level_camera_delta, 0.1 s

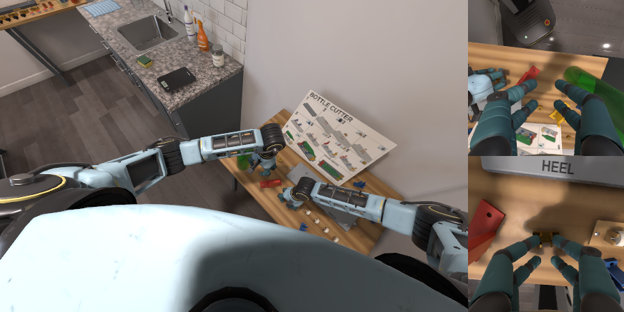R 259 778 146, 0 100 0, 74 0 -67, 16, tips 19 -16 131, 19 17 131, -19 15 131, -19 -16 131. L 109 604 250, 0 100 1, -73 -1 68, 26, tips 18 21 131, 19 -21 131, -19 -21 131, -19 20 131. Base. Camera 803, 0 89 45, 100 0 0

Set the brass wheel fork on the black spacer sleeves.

R500500500500500500484t500508496i500486494m500487494r500513494 L500500500t500500500i500500500m500499500r500500500 B500500500
